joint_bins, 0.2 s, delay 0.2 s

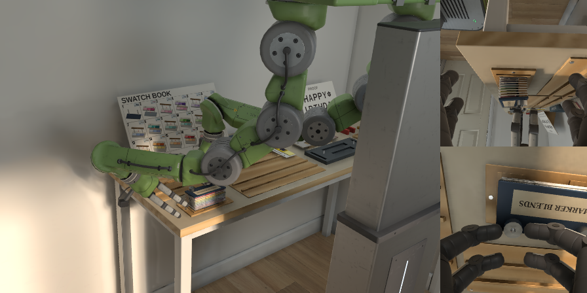R joints -43 15 24 62 136 120 82, 451 136 53, 7 1 -100, -17 99 0, 21, tips 18 -19 130, 18 19 130, -18 19 131, -18 -19 131. L joints 42 1 34 56 144 163 -104, 409 311 59, 2 -71 -70, 100 3 0, 126, tips 18 72 147, 18 -72 147, -18 -71 147, -18 71 147. Torso joints 773. Base. Camera -591 863 711, 74 -55 -39, -58 -82 4

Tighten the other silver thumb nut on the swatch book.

128 129 127 127 129 126 129 43 128 128 128 128 128 128 128 128 128 128 128 128 128 128 128 128 128 128 128 255 128 128 128 128 128 128 128 128 128 128 128 128 128 128 128 128
